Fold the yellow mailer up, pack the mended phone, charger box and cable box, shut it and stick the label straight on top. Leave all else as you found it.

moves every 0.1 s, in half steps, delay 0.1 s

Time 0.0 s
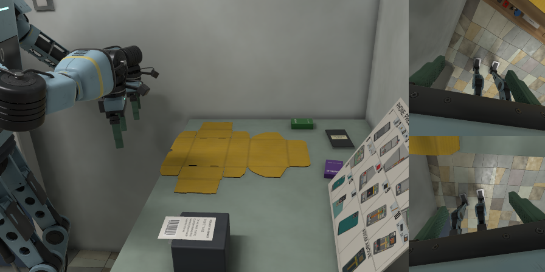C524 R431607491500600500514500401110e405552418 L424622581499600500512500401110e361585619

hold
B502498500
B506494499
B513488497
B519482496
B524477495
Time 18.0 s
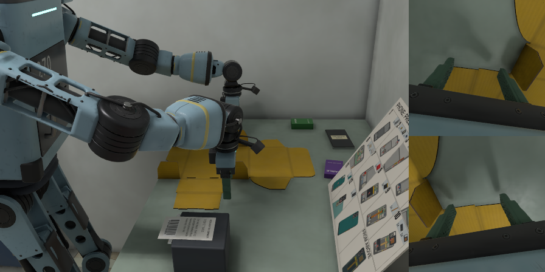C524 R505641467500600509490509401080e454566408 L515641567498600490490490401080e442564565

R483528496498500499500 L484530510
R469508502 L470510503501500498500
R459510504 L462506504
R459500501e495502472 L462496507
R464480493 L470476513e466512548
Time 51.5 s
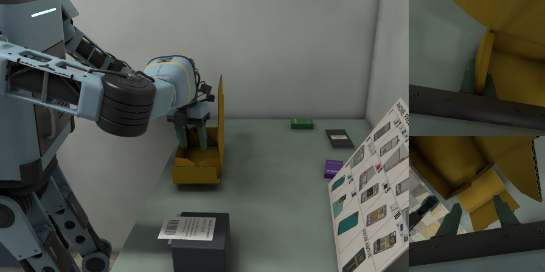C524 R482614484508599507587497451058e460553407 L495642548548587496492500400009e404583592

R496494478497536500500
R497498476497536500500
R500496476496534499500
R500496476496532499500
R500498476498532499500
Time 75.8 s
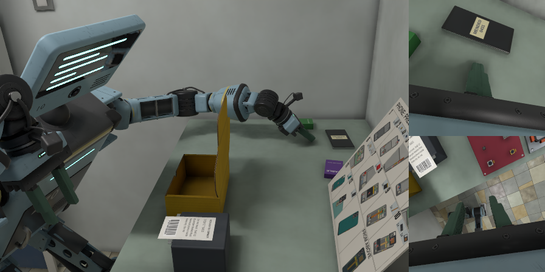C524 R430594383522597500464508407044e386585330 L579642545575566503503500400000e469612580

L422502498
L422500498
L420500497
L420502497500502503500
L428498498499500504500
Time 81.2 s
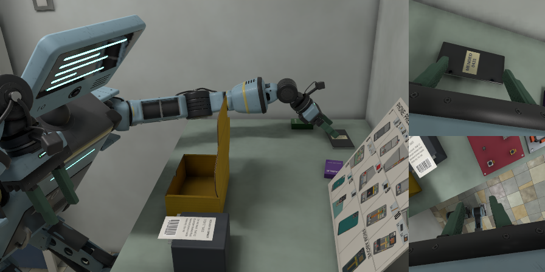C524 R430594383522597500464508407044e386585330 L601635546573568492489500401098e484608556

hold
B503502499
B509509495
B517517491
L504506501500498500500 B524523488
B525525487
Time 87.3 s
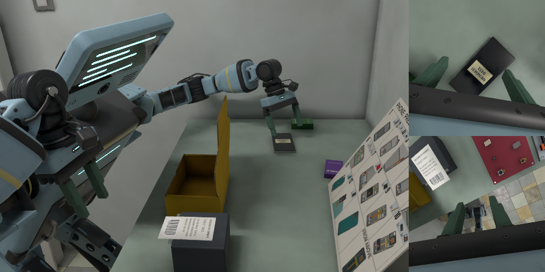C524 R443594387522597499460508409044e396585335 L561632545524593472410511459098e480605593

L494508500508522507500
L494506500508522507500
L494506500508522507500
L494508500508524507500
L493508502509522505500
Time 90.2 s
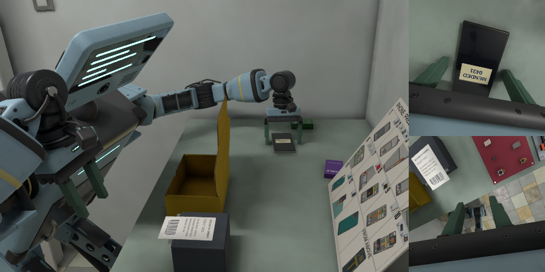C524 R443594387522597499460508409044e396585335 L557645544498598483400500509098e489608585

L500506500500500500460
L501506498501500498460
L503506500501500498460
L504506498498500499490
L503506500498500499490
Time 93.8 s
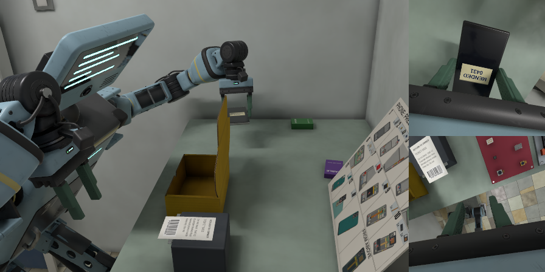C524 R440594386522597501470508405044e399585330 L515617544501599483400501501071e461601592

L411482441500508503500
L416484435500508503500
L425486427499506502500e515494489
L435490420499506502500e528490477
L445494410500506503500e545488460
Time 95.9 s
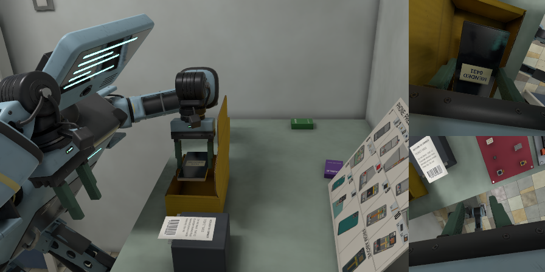C524 R440594386522597501470508405044e399585330 L484621467498598483401500513071e488596549

L511566499
L508574499
L503566500
L499552502
L500538500
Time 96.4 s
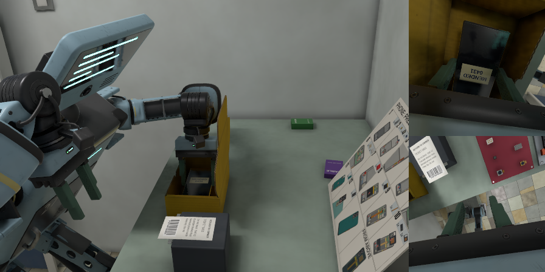C524 R440594386522597502470508405044e399585330 L485636467498598483401500513071e488605551

L500530500
L500526500
L499514502
hold
hold
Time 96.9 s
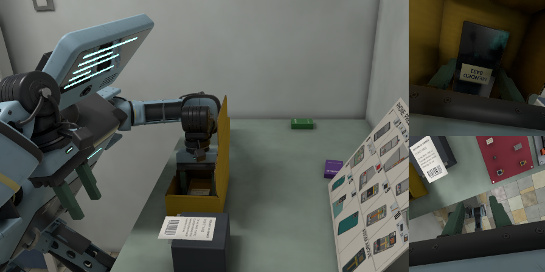C524 R440594386522597502470508405044e399585330 L485644467498598482401500513071e487609552

L500500500
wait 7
L500500500500500500510
hold
hold
hold
L500496500
L500476500
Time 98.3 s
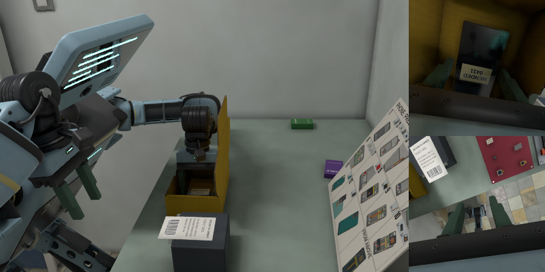C524 R440594386522597501470508405044e399585330 L485643467498598482401500513081e487609552

L500452500
L497424500
L495408506
L492414525498494499500
L492430549495488496500
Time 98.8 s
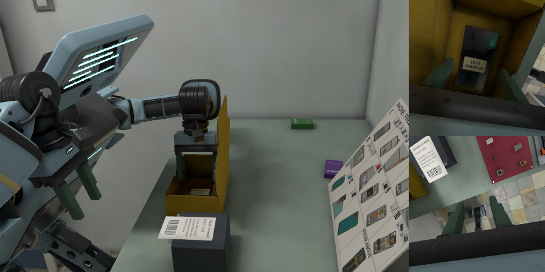C524 R440594386522597502470508405044e399585330 L484625469498598482401500512081e488599551

L494450574494482495500e471472576
L495462588491478495500
L495468591490476494500
L499472589490476494500
L507476586490476494500
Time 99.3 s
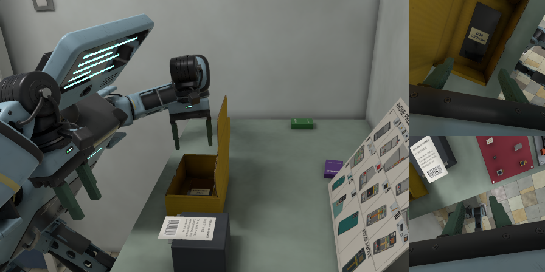C524 R440594386522597502470508405044e399585330 L483613490508596475401507492081e476596575

L519482582491474492500
L530488579491470492500
L539492577488468492500
L548496576487468491500
L552498574487468491500
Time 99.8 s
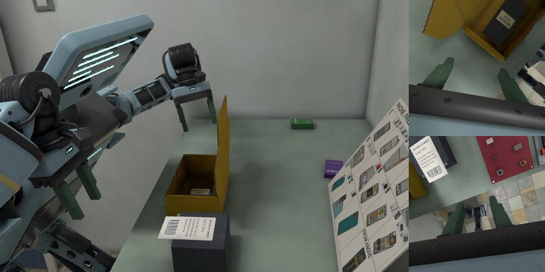C524 R440594386522597502470508405044e399585330 L489609511522593470406511467081e460597592

L556498573488466490500
L559500572488466490500
L563502571488468490500
L567504569488470490500
L571504564489472491500
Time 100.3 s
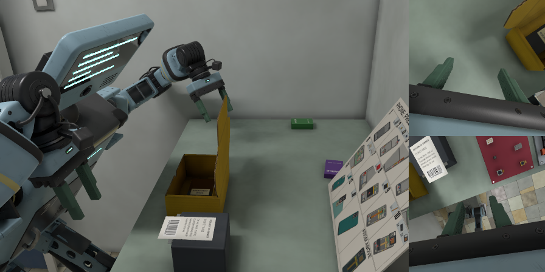C524 R440594386522597502470508405044e399585330 L506609533542585468424513436081e439598604

L574504561490474494500
L579506561490476494500
L585506563491476492500
L588506563491476492500
L588506560491476492500
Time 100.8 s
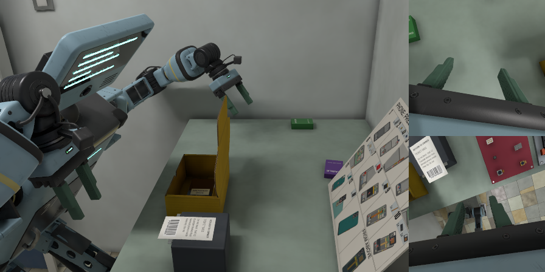C524 R440594386522597502470508405044e399585330 L528611551554579472443511419081e439599604

L588508560491474492500
L588508563491474492500
L588508563491476492500e534506485
L587506562492476491500e536504483
L587504562492474491500e538506477
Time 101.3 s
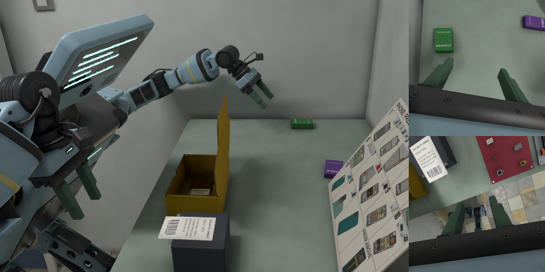C524 R440594386522597501470508405044e399585330 L550613567564574478461506408081e446601601

L586508559491476492500
L580514551491480492500
L569526539492482493500
L560544523495488496500
L553560506500494497500
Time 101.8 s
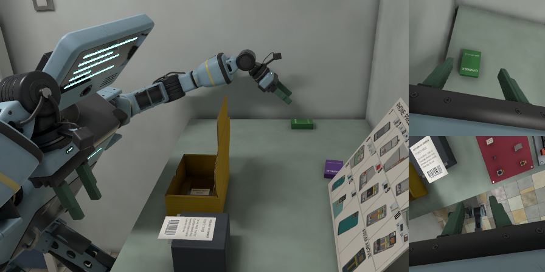C524 R440594386522597501470508405044e399585330 L572617583572568487482500402081e458603594

L548570497
L539566492
L521540491
hold
hold
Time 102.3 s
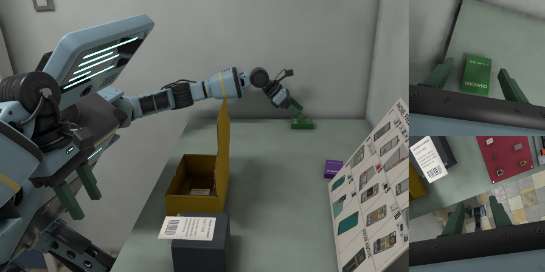C524 R440594386522597501470508405044e399585330 L583633583573567488484500401081e466608587

L500498500
hold
L501504498499500502500
L504520495500500506500
L507536492501500511500
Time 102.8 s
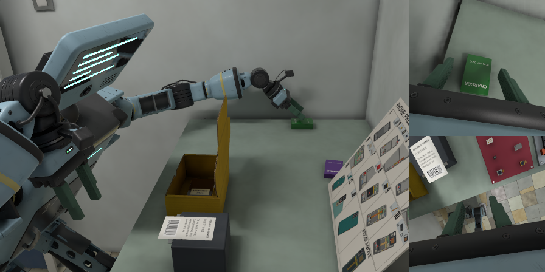C524 R440594386522597501470508405044e399585330 L583634583573568488484500401081e466608587

L508542491501498514500
L507536492502498513500
L503522497
hold
hold
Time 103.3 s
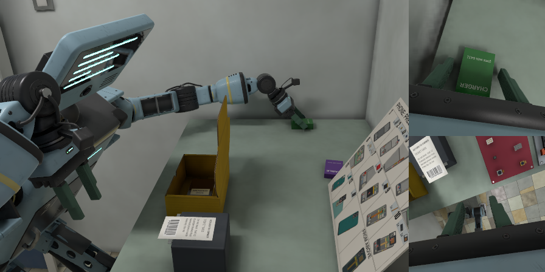C524 R440594386522597501470508405044e399585330 L584642581566574490485500401081e471610581

hold
L500500500500500500460
L500500500500500500460
L500500500500500500460
L500500500500500500460
L500500500500500500490
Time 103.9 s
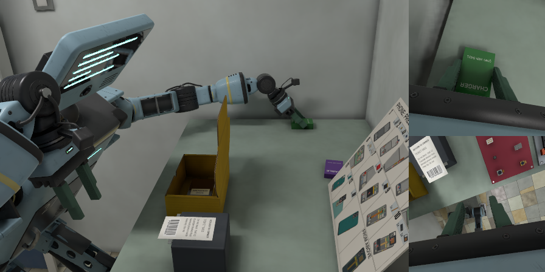C524 R440594386522597501470508405044e399585330 L584642581566574490485500401054e471610581

L500500500500500500490
L498494499500500500490
L496472499
L492450501e495474509
L484442497500502500500
L474446488502506501500
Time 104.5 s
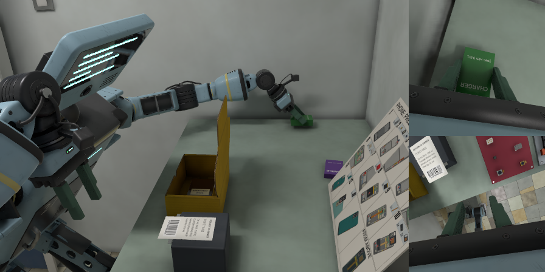C524 R440594386522597501470508405044e399585330 L583635581566574490485500401053e470606583

L457460476502512501500
L441474464502518501500
L429482457502522504500
L423482452502524504500
L420482449502526504500
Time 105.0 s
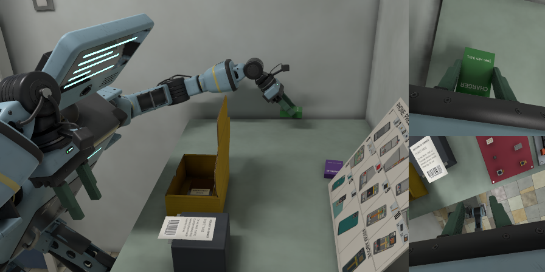C524 R440594386522597502470508405044e399585330 L568625573563575482471502404053e458604594

L420482449502526501500
L419482450503524503500
L419482450502524504500
L420482449502526504500
L421482450502526504500
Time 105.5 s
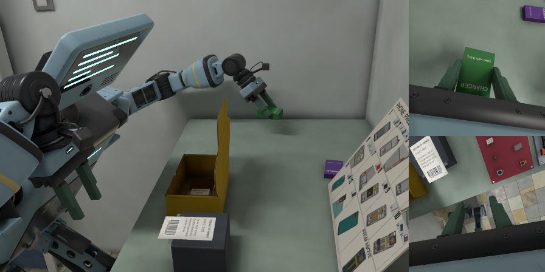C524 R440594386522597502470508405044e399585330 L546620559556577470450504414053e445601602

L420482452502524504500
L419482450503524503500
L419482450502526501500
L423482452500526503500
L429484454502524504500
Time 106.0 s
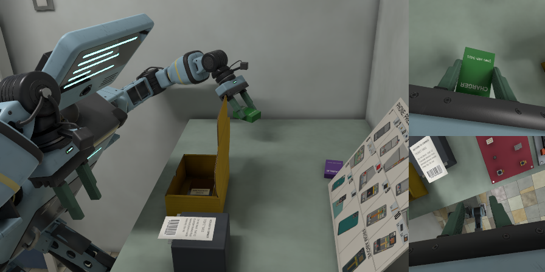C524 R440594386522597502470508405044e399585330 L526616547548579461433505426053e437598605

L433486452503524503500
L437486451503526503500
L440488448503528503500
L442492445503530503500
L445494441505532504500
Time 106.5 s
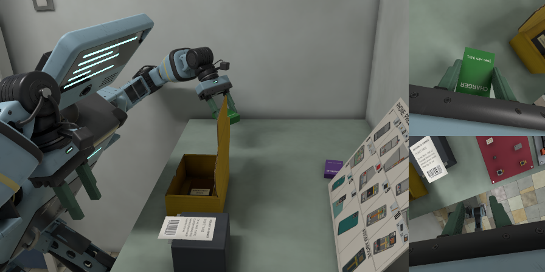C524 R440594386522597501470508405044e399585330 L507612533536581454417505444053e434597606

L448494441503534505500
L450496438503536505500
L451498434503536503500
Re499500502 L454500431503536503500e553502472
L460500433505532504500e559498469
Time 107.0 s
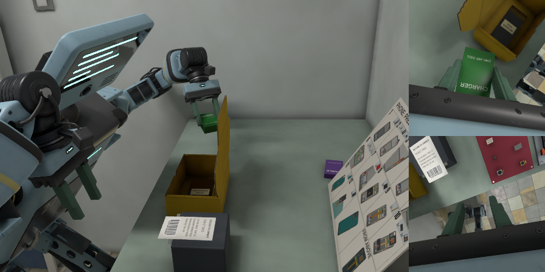C524 R440594386522597501470508405044e399585330 L493610516517584448403503474053e445599602

L466502433503528503500
L473506434503526503500
L478506431503524503500
L483510422503524503500
L490514414502522501500
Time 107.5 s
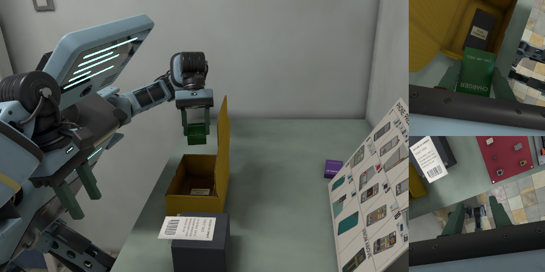C524 R440594386522597501470508405044e399585330 L484611497500586449400501501053e462600590

L504520416502514501500e559504435
L515522428500506500500
L511514460
hold
hold
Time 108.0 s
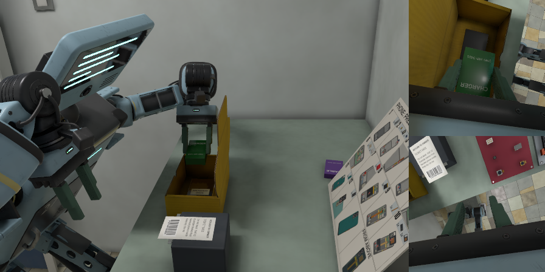C524 R440594386522597501470508405044e399585330 L485616478493587451401500513053e477601574

L500500503
hold
hold
L503520500
L510554498
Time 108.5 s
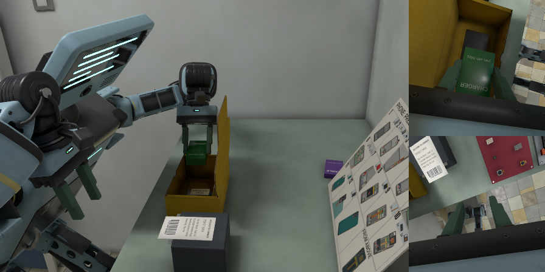C524 R440594386522597501470508405044e399585330 L485617478494586450401500513053e477601574

L511572499
L506570500
L500556500
L499542502
L502532501
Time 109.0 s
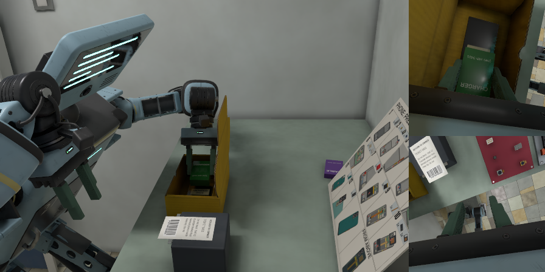C524 R440594386522597502470508405044e399585330 L487635478494586450401500513053e474610577

L500528500
L500520500
hold
hold
hold
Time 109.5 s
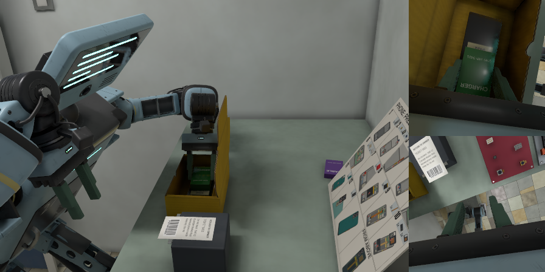C524 R440594386522597501470508405044e399585330 L487637478494585448401500513053e473611579

L501500498500500500500
hold
hold
hold
hold
L500502500500500500511
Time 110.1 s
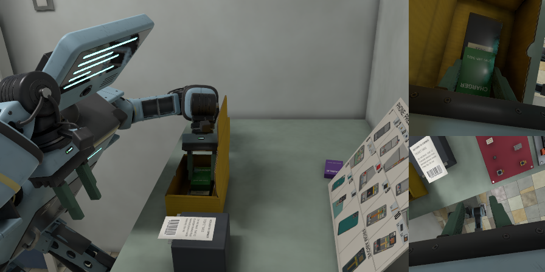C524 R440594386522597501470508405044e399585330 L487637478493585448401500513053e473611579

hold
hold
hold
L499492502503500500500
L499474502506500500500
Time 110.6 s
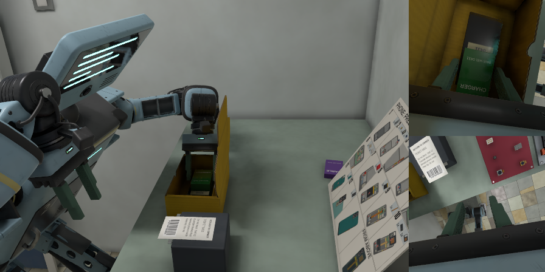C524 R440594386522597501470508405044e399585330 L487637478493585448401500513064e473611578

L498448499
L496422499
L495412512500498500500
L500424534500492500500
L507448559500486500500e466470545
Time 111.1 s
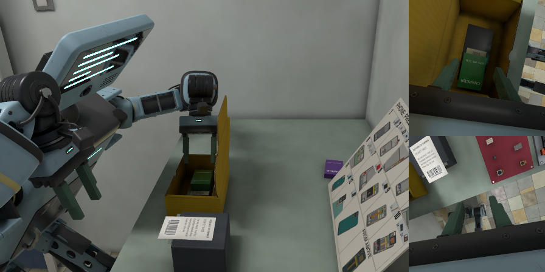C524 R440594386522597501470508405044e399585330 L486622479494586450401500512064e476605576

L513470586497482500500
L517484597497478500500
L521488592498476499500
L527490582498474499500
L535492573498472499500
